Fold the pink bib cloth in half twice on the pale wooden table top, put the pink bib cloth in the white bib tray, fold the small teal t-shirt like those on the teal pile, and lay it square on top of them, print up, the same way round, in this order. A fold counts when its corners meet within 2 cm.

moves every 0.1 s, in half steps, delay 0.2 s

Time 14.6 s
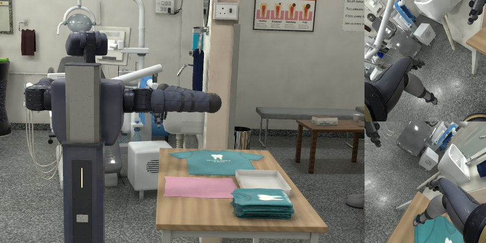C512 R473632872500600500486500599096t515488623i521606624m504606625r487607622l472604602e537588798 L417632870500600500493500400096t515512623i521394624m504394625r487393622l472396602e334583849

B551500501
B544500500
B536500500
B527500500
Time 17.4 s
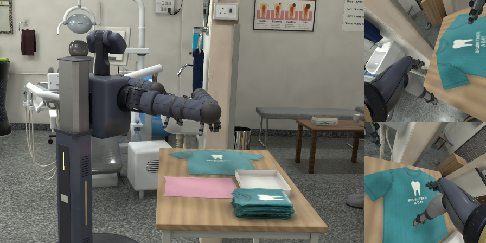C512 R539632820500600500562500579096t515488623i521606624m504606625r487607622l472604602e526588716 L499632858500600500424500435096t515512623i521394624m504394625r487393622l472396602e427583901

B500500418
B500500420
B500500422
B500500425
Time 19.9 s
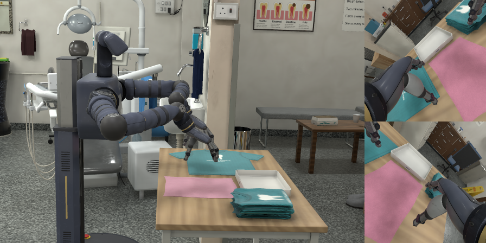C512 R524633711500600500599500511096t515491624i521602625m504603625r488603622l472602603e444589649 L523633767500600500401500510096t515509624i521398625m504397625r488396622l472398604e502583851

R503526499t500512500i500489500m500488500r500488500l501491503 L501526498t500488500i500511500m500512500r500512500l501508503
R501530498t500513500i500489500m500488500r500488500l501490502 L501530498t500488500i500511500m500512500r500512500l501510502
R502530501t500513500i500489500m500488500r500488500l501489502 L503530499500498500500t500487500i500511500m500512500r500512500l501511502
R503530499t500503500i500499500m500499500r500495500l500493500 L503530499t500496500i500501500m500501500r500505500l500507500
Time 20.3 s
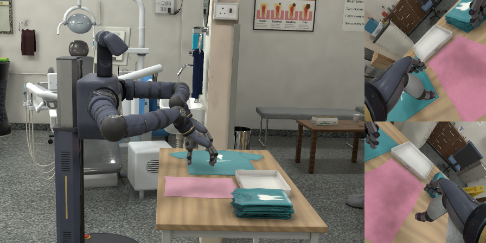C512 R524638711500600500599500511065t515507624i521586626m504587625r488587622l472591608e444590649 L523638766500600500401500510065t515493624i521414626m504413625r488413622l472408608e502586850

R503530499t501514498i500493499m500497499r500495500l500493500 L501530498t501485498i500506499m500503499r500505500l500506500
R503530499t500502500i500496500m500495500r500496500 L501530498t500498500i500504500m500505500r500504500
R502530501t500503500i500495500m500495500l500496500 L503530499t500497500m500505500l500504500
R502530501m500496500r500498500l500498500 L503530499i500500501m500501500e500510496
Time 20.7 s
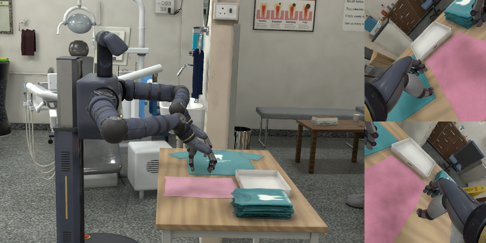C512 R525645710500600500599500511045t516519624i521578625m504581625r488578622l473580609e445592649 L524645766500600500400500510045t516481624i521422625m504420625r488421622l473419609e502590849

R503530499t500512498i500494499 L501530498t500487498i500507499m500502499
R503528499t500499500i500499500m500499500 L502528496t500501500i500501500m500501500
R503530499t500498500i500501500 L502530496500498500500t500502500
R502530501 L503530499
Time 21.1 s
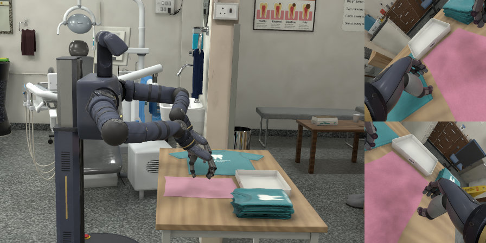C512 R525651710500600500599500511035t515524623i521573625m504576625r488576622l473577609e445594649 L524651766500600500400500509035t515476624i521427625m504424625r488424622l473422609e502593849

R502530501 L503530499
R503530499 L501530498
R503530499 L503530499
R500530500 L503530499
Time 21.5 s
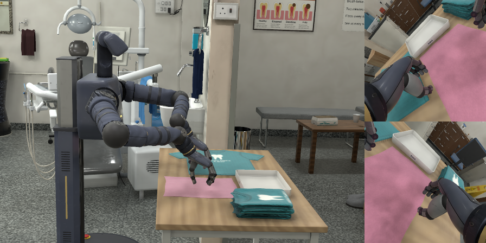C512 R526658710500600500599500511041t515519624i521575625m504575625r488576622l473577609e446596650 L525658765500600500400500509041t515481624i521425626m504424625r488424622l473422609e501597847

R500526500 L501526498e499508493
R501522498 L501522498
R503516499 L501516498
R502512501 L500512500500498500500
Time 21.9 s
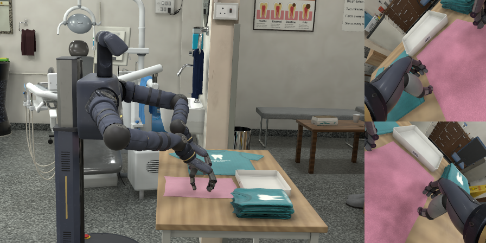C512 R526664710500600500599500511041t515519624i521575625m504575625r488576622l473577609e447598651 L525664765500600500400500509041t515481624i521425626m504424625r488424622l473422609e501600846

L502506501
L500502500
hold
hold
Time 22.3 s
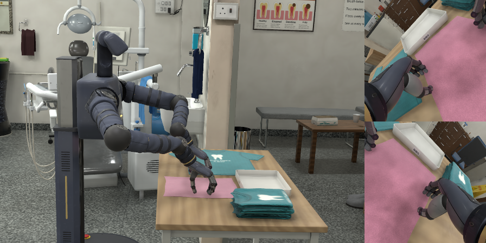C512 R526666710500600500599500511041t515519624i521575625m504575625r488576622l473577609e447599651 L526666764500600500400500508041t515481624i521425626m504424625r488424622l473422609e500601846

R500502500 L500502500
R500506500 L500506500
R499508502 L500508500
R499508502 L500506500
R500506500 L500506500
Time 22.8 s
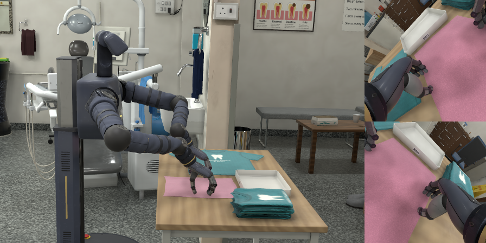C512 R526668710500600500599500511041t515519624i521575625m504575625r488576622l473577609e447599651 L526668764500600500400500508041t515481624i521425626m504424625r488424622l473422609e500602846

R500506500 L500508500
R500506500 L500508500
R499506502 L500508500
R499506502 Li500499500
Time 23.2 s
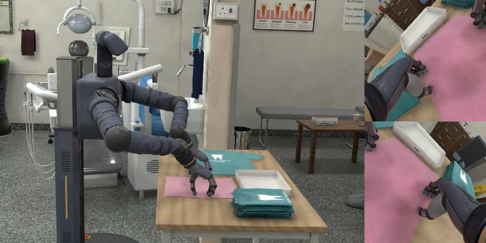C512 R526669710500600500599500511041t515519624i521575625m504575625r488576622l473577609e447600651 L526669764500600500400500508041t515481624i521426626m504425625r488424622l473422609e500603845

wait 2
R500504500t500504500i500495500m500496500r500495500l500495500 Lt500496500i500505500m500504500r500505500l500505500
L497506501
Rm500496500r500495500l500495500 Lm500504500r500505500l500505500
Rt500504500i500495500m500496500r500495500l500495500 L499506502t500497500i500505500m500504500r500505500l500505500
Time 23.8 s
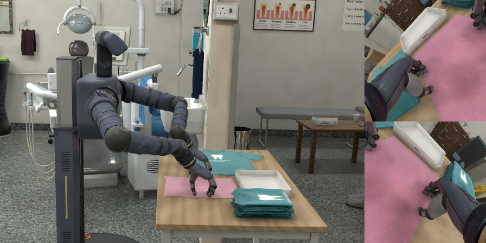C512 R526669710500600500599500511038t515520624i521573625m504573625r488573622l473575609e448600651 L526669764501600500400501508038t515480624i521427625m504426625r488427622l473425609e500603845

Ri500495500m500496500r500495500l500495500 Lt500497500i500505500m500504500r500505500l500505500
Ri500495500m500496500r500495500l500495500 Lt500497500i500505500m500504500r500505500l500505500
Rt500503500i500495500m500496500r500495500l500495500 Lt500496500i500505500m500504500r500505500l500505500
Rt500504500i500495500m500496500r500495500l500495500 Lt500496500i500505500m500504500r500505500l500505500
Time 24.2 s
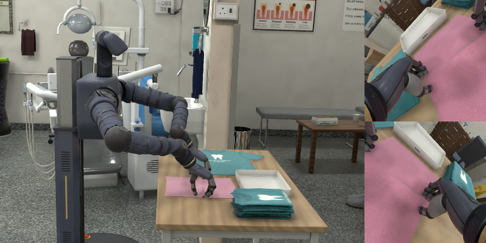C512 R526669710500600500599500511030t515523624i521568625m504568625r488567622l473569609e448600651 L526669764501600500400501508030t515477624i521432625m504431625r488433622l473431609e500603846

Ri500495500m500496500r500495500l500495500 Lt500496500i500506500m500504500r500505500l500505500
Rt500504500i500495500m500496500r500495500l500495500 Lt500496500i500506500m500504500r500505500l500505500
Rt500504500i500495500m500496500r500495500l500495500 Lt500496500i500506500m500504500r500505500l500505500
Rt500504500i500494500m500496500r500495500l500495500 Lt500495500i500506500m500504500r500505500l500505500
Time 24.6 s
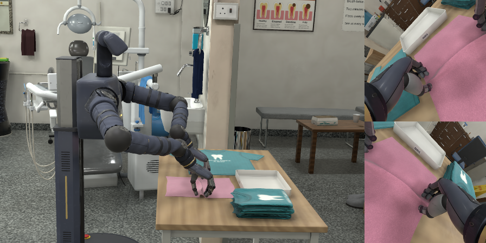C512 R526669710500600500599500511022t515526624i521562626m504564625r488561622l472563609e448600651 L526669764501600500400501508022t515473624i521437626m504436625r488439622l472437609e500603846

Rt500505500i500494500m500496500r500494500l500495500 Lt500495500i500506499m500504500r500505500l500505500
Rt500505500i500494499m500496500r500494500l500495500 Lt500495500i500507499m500504500r500505500l500505500
Rt500505500i500494499m500496500r500494500l500495500 Lt500495500i500506500m500504500r500505500l500505500
Rt500505500i500494499m500496500r500494500l500495500 Lt500495500i500505500m500505500r500506500l500505500
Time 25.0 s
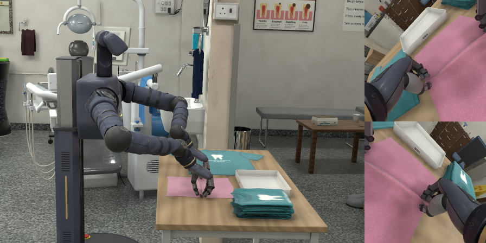C512 R527669710500600500599500511012t515531624i521556626m504559625r488554622l472556609e448600651 L526669764500600500400501508011t515468624i521444626m504441625r488445622l472443609e500603846

Rt500505500i500496500m500496500l500495500 Lt500494500i500506499m500505500r500506500l500505500
Rt500505500i500496500m500496500 Lt500493500i500506498m500505500l500504500
Rt500506500i500495499m500495500 Lt500498500m500505500
Rt500502500m500494500 Lt500498499m500506500
